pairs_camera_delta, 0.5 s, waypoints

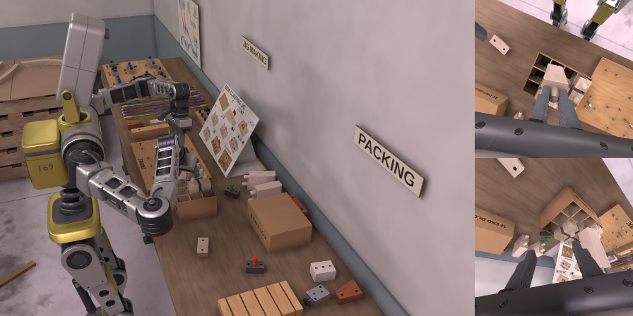R -170 53 1578, 18 45 88, -94 -17 28, 58. L -214 -43 1707, -5 93 37, -51 -35 79, 15. Base. Camera 1136, 0 -85 -53

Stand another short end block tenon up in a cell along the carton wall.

R: position x=+0 y=+0 z=+0 rotation rx=+0.0 ry=+0.1 rz=+0.0 | L: position x=-22 y=+11 z=+38 rotation rx=+9.5 ry=+13.5 rz=+3.1 grip=-15 | base forward=+0 left=+0 turn_left=+0.0
